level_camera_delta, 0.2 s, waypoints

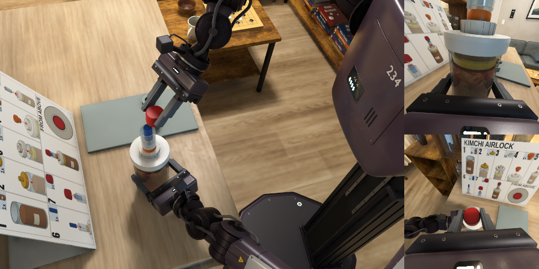R -61 605 458, -54 73 -43, -62 1 79, 38. L -78 825 447, -63 21 75, 76 0 65, 85. Base. Camera 884, 5 83 56, 100 -6 0

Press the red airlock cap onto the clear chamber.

R483507487500501500491 L500500501500500500491 B500500499
